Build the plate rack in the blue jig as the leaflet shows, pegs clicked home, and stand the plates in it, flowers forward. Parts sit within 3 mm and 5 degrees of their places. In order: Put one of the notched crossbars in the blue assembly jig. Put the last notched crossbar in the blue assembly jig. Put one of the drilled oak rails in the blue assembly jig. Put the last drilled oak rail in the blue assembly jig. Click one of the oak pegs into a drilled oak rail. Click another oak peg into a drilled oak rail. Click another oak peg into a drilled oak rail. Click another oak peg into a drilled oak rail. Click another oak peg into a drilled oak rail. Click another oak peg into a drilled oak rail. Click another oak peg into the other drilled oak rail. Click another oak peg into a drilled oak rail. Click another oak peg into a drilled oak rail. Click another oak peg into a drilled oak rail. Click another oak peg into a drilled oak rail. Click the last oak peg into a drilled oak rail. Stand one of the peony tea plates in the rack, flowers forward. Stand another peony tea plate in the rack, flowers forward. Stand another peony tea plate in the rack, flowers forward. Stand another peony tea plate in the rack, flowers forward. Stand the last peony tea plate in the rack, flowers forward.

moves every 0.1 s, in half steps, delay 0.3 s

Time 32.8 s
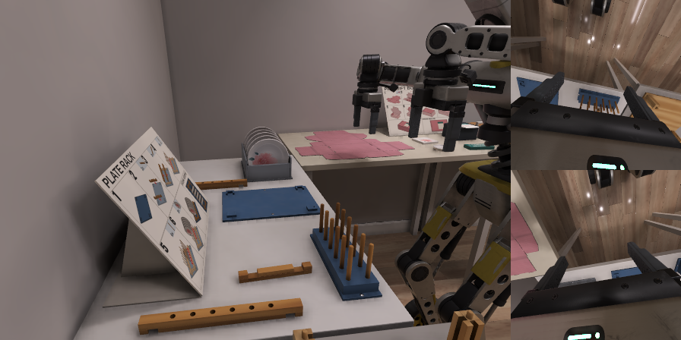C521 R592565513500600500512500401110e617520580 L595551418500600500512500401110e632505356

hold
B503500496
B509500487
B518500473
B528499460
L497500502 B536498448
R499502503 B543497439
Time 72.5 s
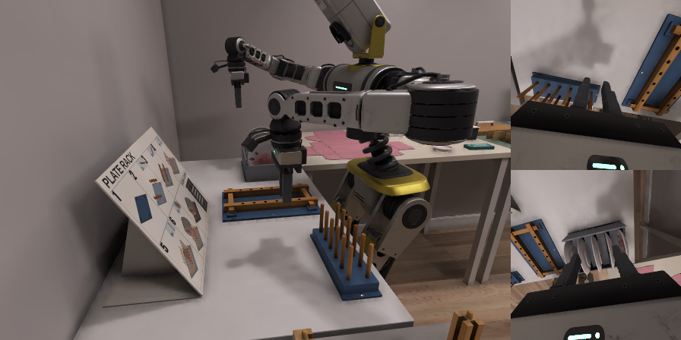C521 R483546551500600500491500600058e527514601 L515580412500600500490500599022e562522359

B472500500
B489500500
hold
hold
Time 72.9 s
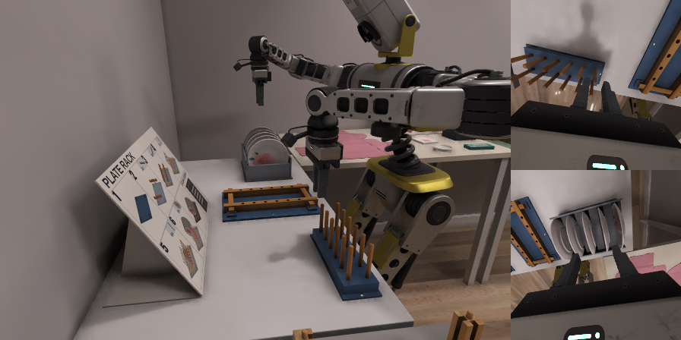C521 R503546555500600500491500600058e547514605 L535580416500600500490500600022e582522363

hold
hold
hold
L500502500
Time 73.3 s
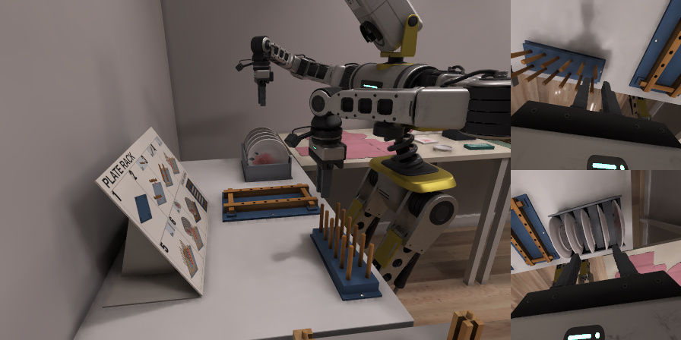C521 R503546555500600500491500600058e550514605 L536580416500600500490500600022e585522363

L502514499
L502526499
L502522499
L500508500
hold
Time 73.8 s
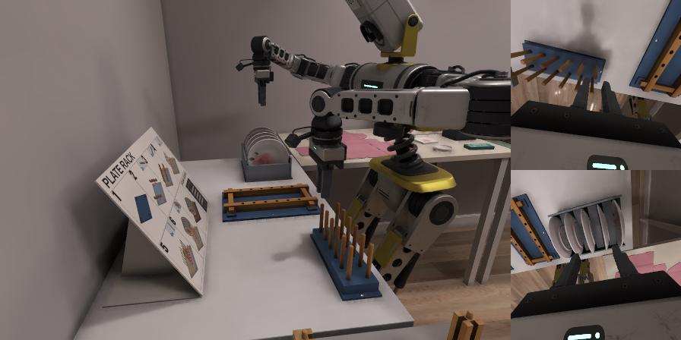C521 R504546555500600500491500600058e550514605 L536581416500600500490500600022e585522363

hold
L500500500
hold
L500514500
L497538499
L496564498
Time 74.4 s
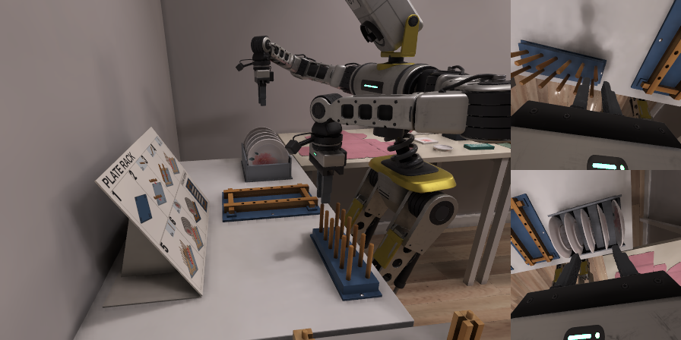C521 R504546555500600500491500600058e550514605 L536584416500600500490500600022e585523363

L499584498
L500582500
L500562500
L500536500
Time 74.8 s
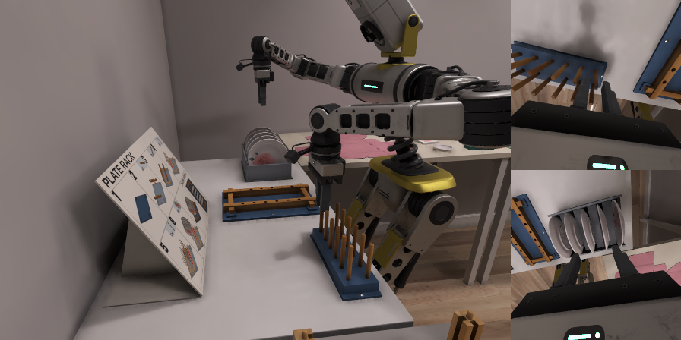C521 R504546555500600500491500600058e550514605 L535591416500600500490500599022e584526364

L500514500
hold
hold
L500500500500500500477
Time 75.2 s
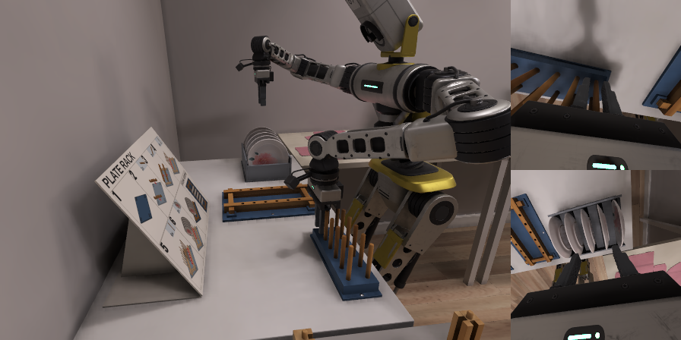C521 R504546555500600500491500600058e550514605 L535605416500600500490500600022e582531365

hold
hold
hold
L500486500
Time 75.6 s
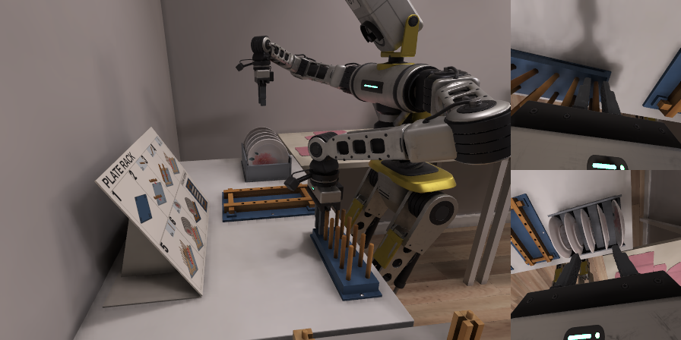C521 R504546555500600500491500600058e550514605 L535605416500600500490500600008e582531365

L501458502
L495450525e483476504
L489468565
L482484599
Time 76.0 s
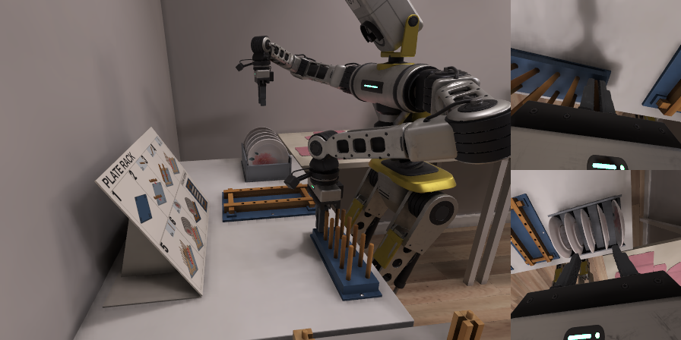C521 R504546555500600500491500600058e550514605 L535603416500600500490500600008e582531365

L480490610
L480494610
L480494607
L483494593
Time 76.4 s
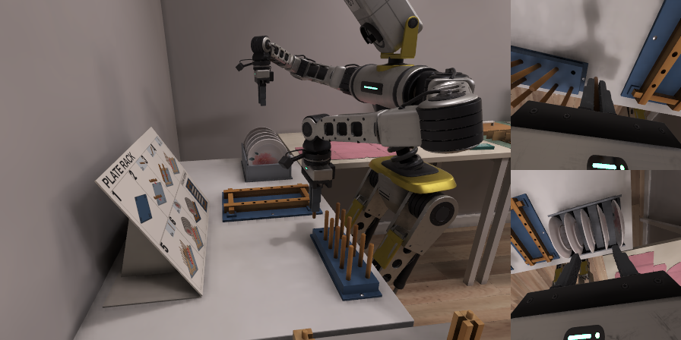C521 R504546555500600500491500600058e549515605 L533597428500600500490500600008e572528369

L488496568
L492498539
L497500517
L499500503
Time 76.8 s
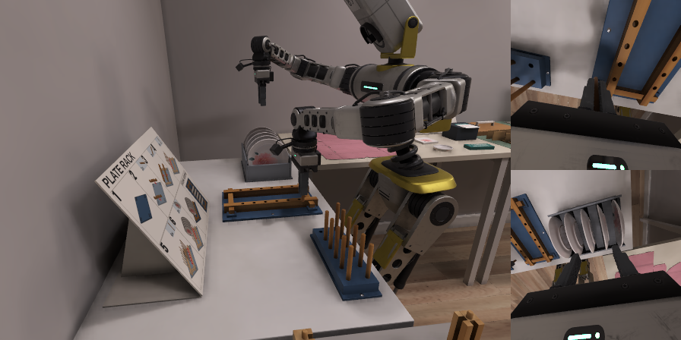C521 R504546555500600500491500600058e549515605 L529595452500600499490501600008e554530384

hold
hold
hold
hold
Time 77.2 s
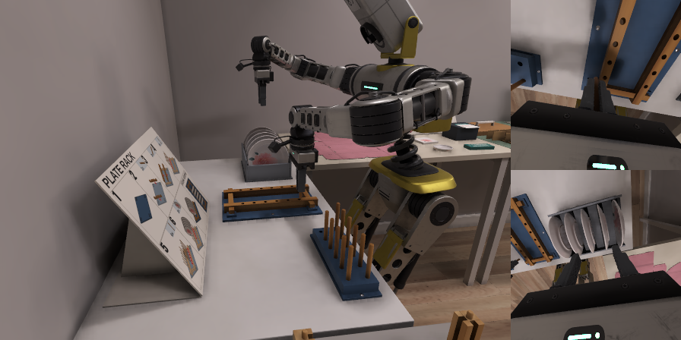C521 R504546555500600500491500600058e549515605 L528595455500600500490500600008e551530388

L499500498
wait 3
L498502518
L497504536
L500514532
L500524514
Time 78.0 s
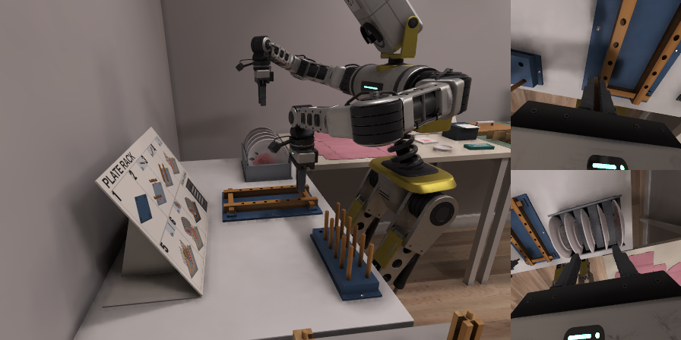C521 R504546555500600500491500600058e550515605 L528595455500600500490500599008e551530388

L499530503
L501532502
L500532500e501510502
L500530500e501508502
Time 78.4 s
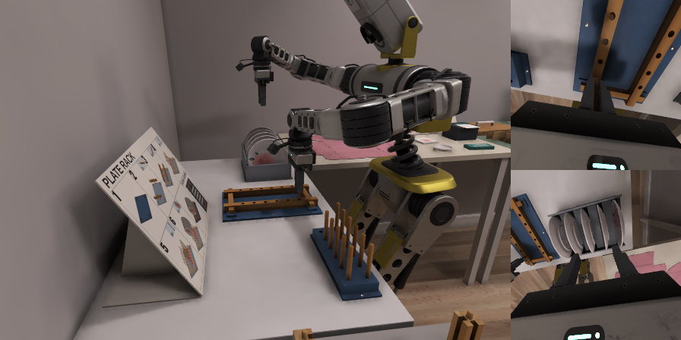C521 R504546555500600500491500600058e550515605 L528599461500600500490500599008e548532392

L500524500
hold
hold
hold
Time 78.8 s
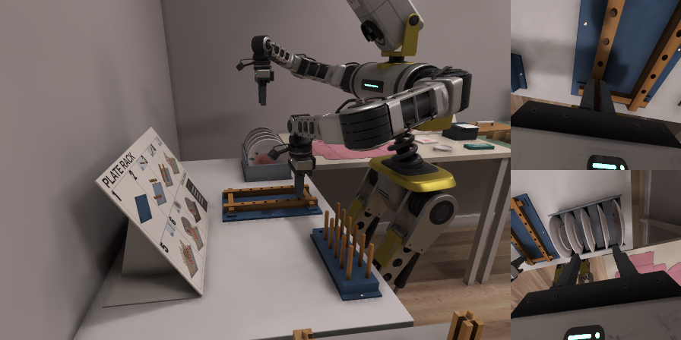C521 R504546555500600500491500600058e550514605 L528603461500600500490500600008e548534393

L500512500
L500504500502500499513
L500502500
hold
hold
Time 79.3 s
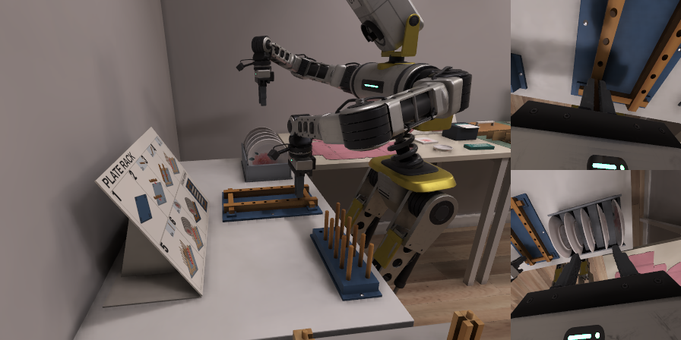C521 R504546555500600500491500600058e550514605 L528603461500600500490500600008e548534393

L500494500
L500474500
L500450500
L500426500
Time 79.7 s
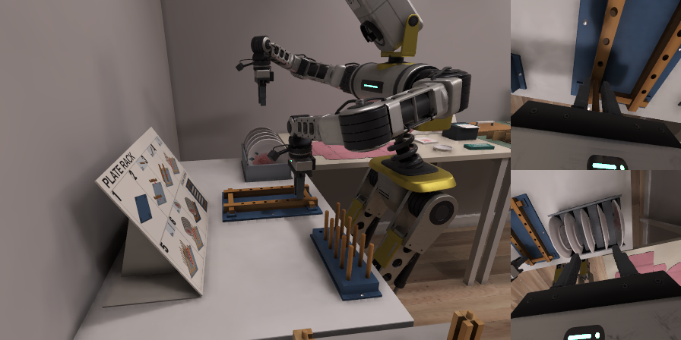C521 R504546555500600500491500600058e550514605 L528603461500600500490500600021e548534393

L501410497
L507410481
L517422460
L527452436
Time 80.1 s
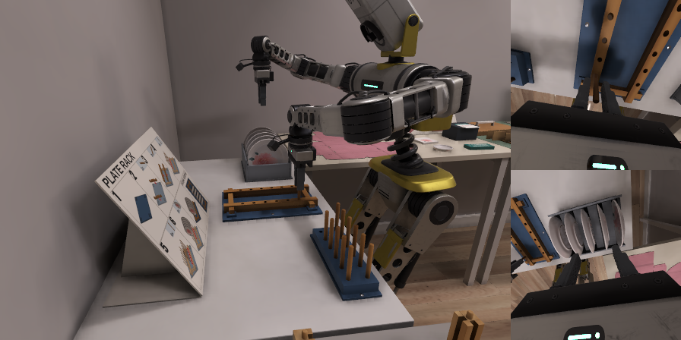C521 R504546555500600500491500600058e550514605 L528593461500600500490500600021e548529392

L534482417
L537498408
L540500406e590494430
L540500406
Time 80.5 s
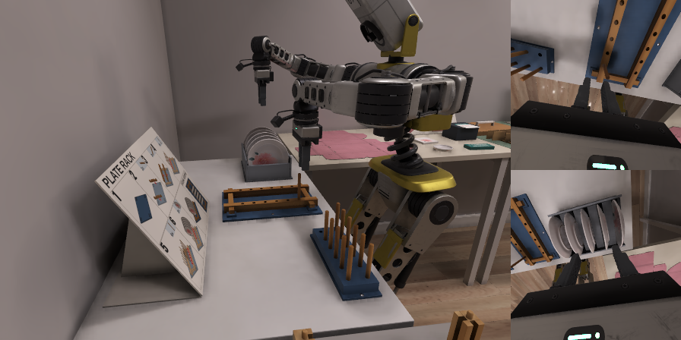C521 R504546555500600500491500600058e550514605 L531577453500600500490500600021e554522384

L537502408
L534512414
L531526424
L518534452
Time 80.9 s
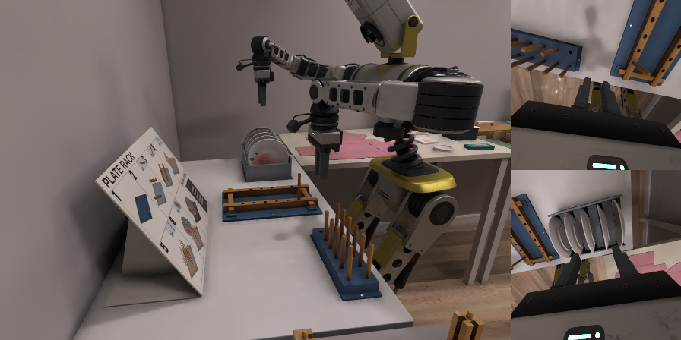C521 R504546555500600500491500600058e550515605 L539577433500600501490499600021e573521369

L508534480
L502522496
L500508500
hold
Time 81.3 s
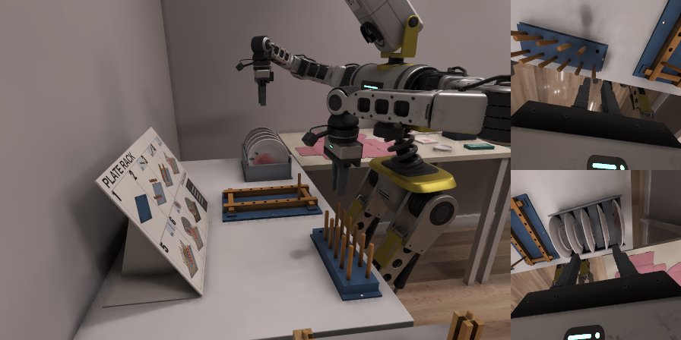C521 R504546555500600500491500600058e550515605 L545581417500600501490499600021e591524361

hold
L497526499
L497554499
L497576499
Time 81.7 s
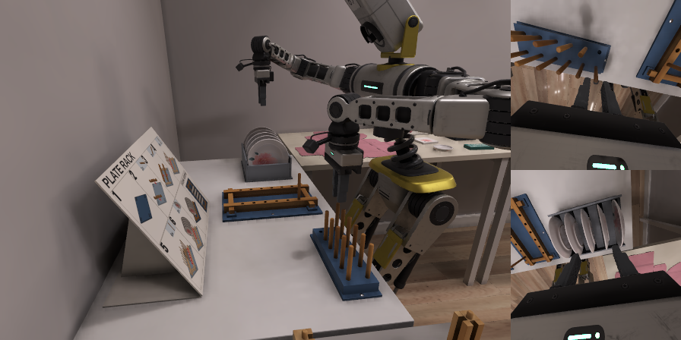C521 R504546555500600500491500600058e550515605 L546584417500600500490500600021e592525361

L500584500e489522505
L500572500
L500550500
L500526500
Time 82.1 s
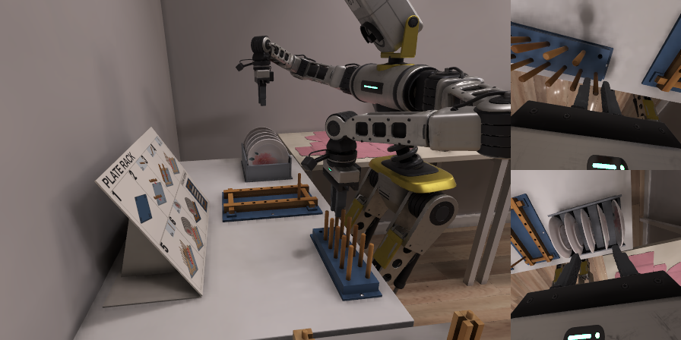C521 R504546555500600500491500600058e550515605 L545596417501600500490500600021e590529362

hold
L500500500
L500500500498500501479
hold
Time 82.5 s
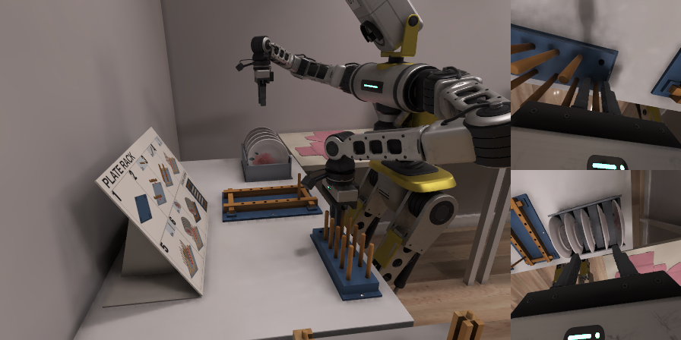C521 R504546555500600500491500600058e550514605 L545605417501600500490500600021e589532362

hold
hold
L500494500
L500474500
